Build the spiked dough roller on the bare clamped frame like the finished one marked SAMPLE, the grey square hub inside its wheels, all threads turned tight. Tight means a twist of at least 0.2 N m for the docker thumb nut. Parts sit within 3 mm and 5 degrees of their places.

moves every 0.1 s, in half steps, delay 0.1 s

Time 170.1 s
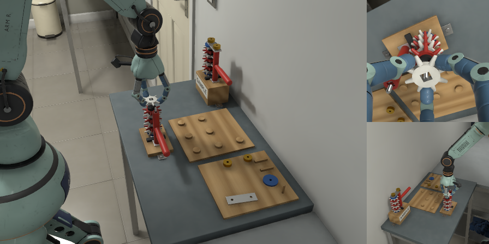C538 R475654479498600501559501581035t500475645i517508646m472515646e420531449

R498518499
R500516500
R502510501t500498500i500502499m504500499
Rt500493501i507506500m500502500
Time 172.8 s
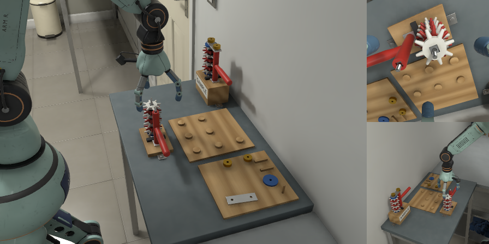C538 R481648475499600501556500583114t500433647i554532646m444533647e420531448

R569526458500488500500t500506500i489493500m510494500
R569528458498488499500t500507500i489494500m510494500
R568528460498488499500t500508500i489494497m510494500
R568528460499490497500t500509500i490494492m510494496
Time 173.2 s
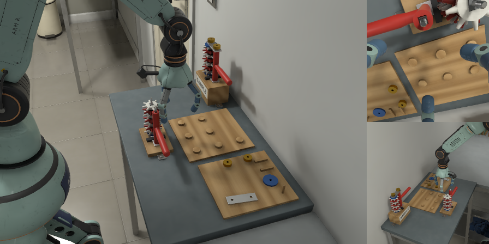C538 R496654466498600501548501588089t500442647i541524646m456526647e431536448

R570528459499490497500t500509500i494496494m510494492
R570526459499488497500t500509500i496497494m507496494
R569528458498488499500t500511495i496498494m504497494
R569528458498488499500t500512491m504498494
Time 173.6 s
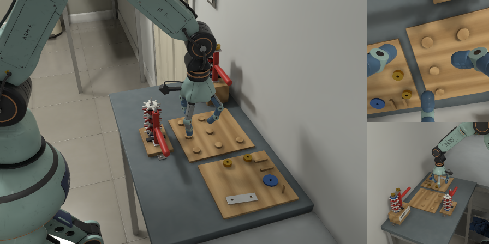C538 R511660457498600501541500591065t500453647i532518638m467519640e443542447

R568526460499488497500t500511490i499500499m502499497
R569526458499490497500t500505499i496498498m504498498
R569528458499490497500t500498503i500499500m501500499
R569528458499488497500t500500499m500500499
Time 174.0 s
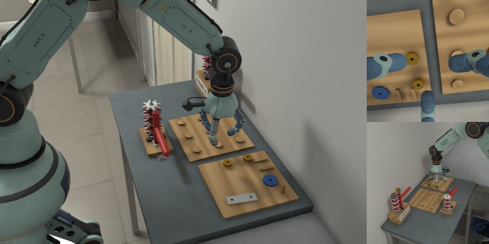C538 R526665447499600500533500594051t500465639i528516634m472516635e455551445

R568526460499488497500t500502497i499500500m501500500
R568526460499488497500t500502498i497499499m503498499
R568528460498488499500t500501497i501501500m499500500
R568528460498490499500t500500498i502501500
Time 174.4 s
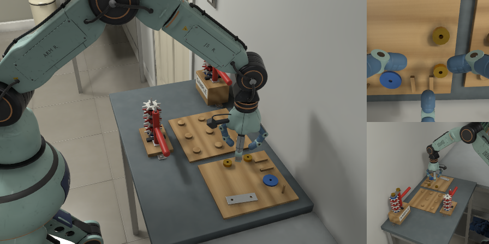C538 R541671438499600500524500597049t500466637i527516634m473516634e466562441

R569528458499490497500t500500498m498501500
R568526460499488497500t500500499
R560524464501490498500
R547518473501494498500
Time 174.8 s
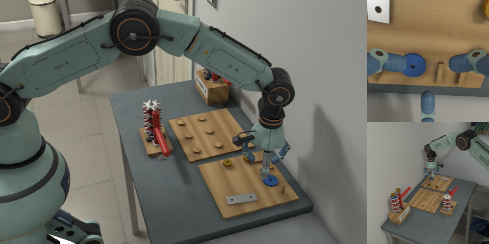C538 R556677429499600500516500599051t500466635i529517634m471517634e476577436

R526510485
R508504495
hold
hold
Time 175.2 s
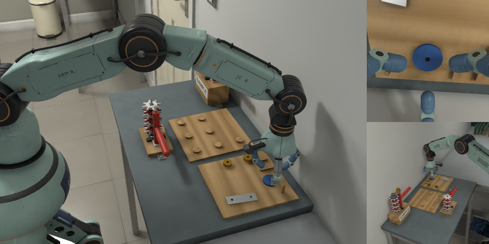C538 R560679427500600500514500599051t500466635i529517634m471517634e480586434

R498518499
R497534498
R497540498
R498532499
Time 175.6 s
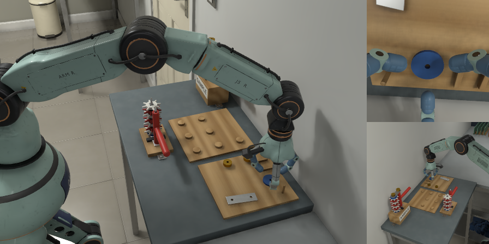C538 R560684426500600500514500599051t500466635i529517634m471517634e480587434

R500520500
hold
hold
Rt500505498i495497498m504498498
hold
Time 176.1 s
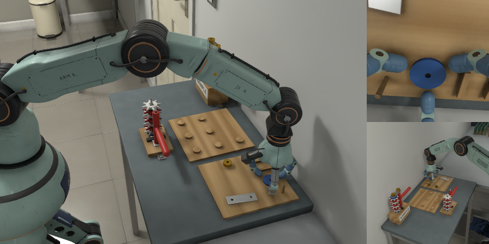C538 R560687426500600500514500599051t500466634i529517634m471517634e481589434

hold
Ri496497500m505497500
Ri496498500
Ri496498500m504497500
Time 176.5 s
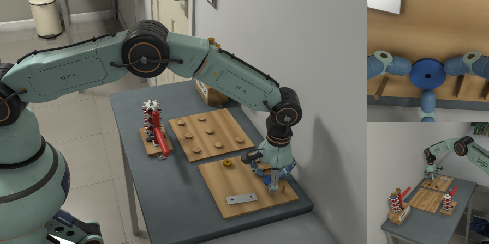C538 R560687426500600500514500599041t500471632i524514632m476514633e481589434

Rt500496501i496498500m505497500
Ri496498500m505497500
Rt500501500i499500500m501500500
Rt500506499i498499499m502499498
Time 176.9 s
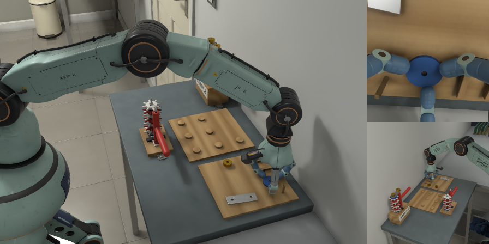C538 R560687426500600500514500599035t500468633i520511633m481511633e481589434

Rt500507498i497498497m503498497
Ri496497497m504497497
hold
Ri495496497m505496497
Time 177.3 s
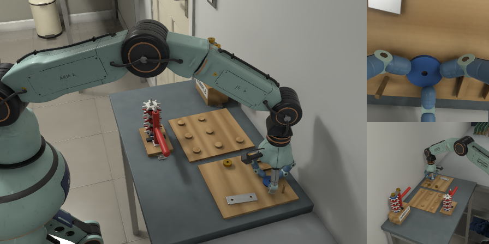C538 R560687426500600500514500599034t500471633i519512632m481511632e481589434

Rt500505498i494495496m506496496
R500498500
R497480501
R492460505500502500500
R473444516500506500500
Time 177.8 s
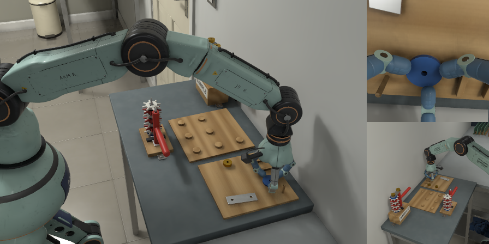C538 R559685426500600500514500599033t500471633i519512632m481511632e480588434

R455438531500508500500
R434446541500512500500
R423460548500512500500
R419466551499512502500
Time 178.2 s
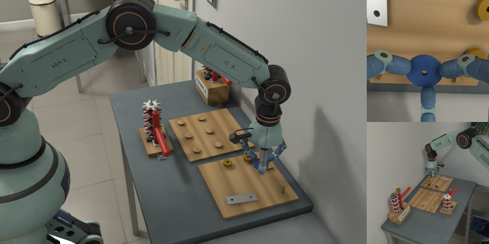C538 R550674432501600500520500598033t500471633i519512632m481511632e473572437

R418468552499512502500
R417470554501512503500
R415468553501512503500t500506497i494496496m506497497
R416468551502512501500
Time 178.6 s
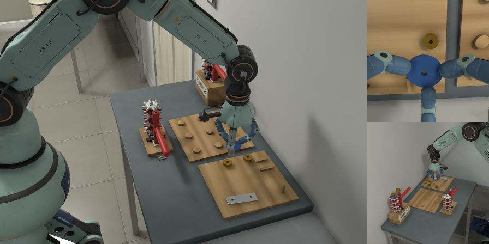C538 R532667444501600499529500596033t500471633i519512632m481511632e460556443

R418470552502512501500
R417470554501512503500
R417468554501512503500
R417468554501514503500
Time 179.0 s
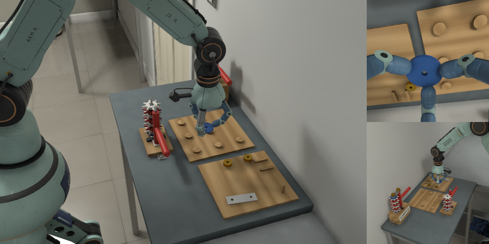C538 R514660455501600500538500593033t500471633i519512632m481512632e446544447

R417468554499514502500
R417470554499512502500
R418470552502512501500
R419472551502512501500
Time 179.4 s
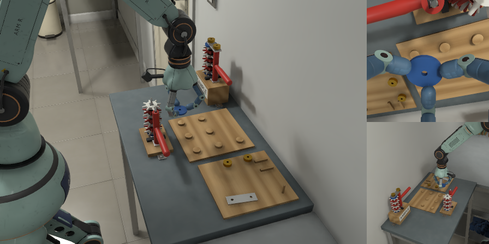C538 R496653467501600499547501588033t500471633i519512632m481512632e431536449

R422478550501510503500
R439492542501508503500
R458504530i494497497m506498497
R479506515502502501500
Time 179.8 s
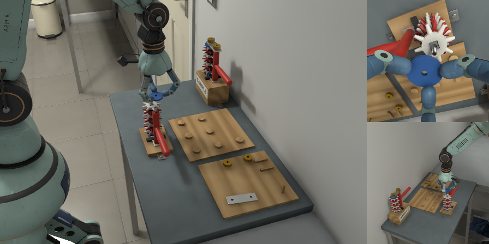C538 R480649477501600499553501584033t500471633i519512632m481512632e420531448

hold
hold
R500500500501500503500
hold
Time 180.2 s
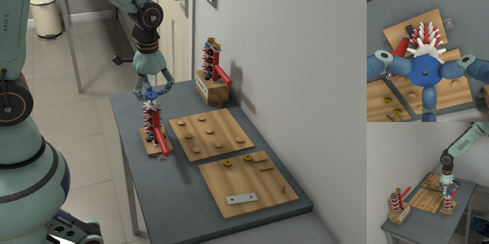C538 R477650479501600499554500584033t500472633i519513632m482513632e419531448

R500500500500500500500
hold
R500502500
R502508501
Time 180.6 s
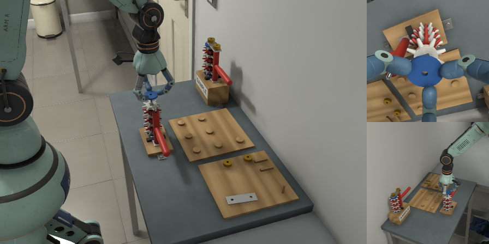C538 R477650479500600499554500584033t500472633i519513632m482513632e419531448

R502514501498500499500
R500518500
R500518500
R500522500
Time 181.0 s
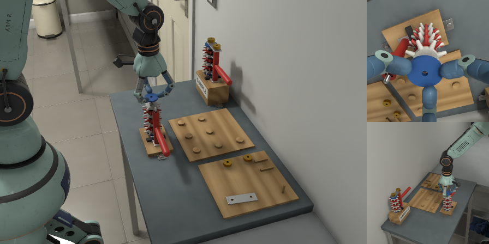C538 R477653479501600499554501584033t500472633i519513632m482513632e421532449

R501524498t500504498i495497497m504497498
R500516500t500501499i498499499m502499499
R500506500t500499500i501501500m499501500
Rt500497500i503502500m497502500
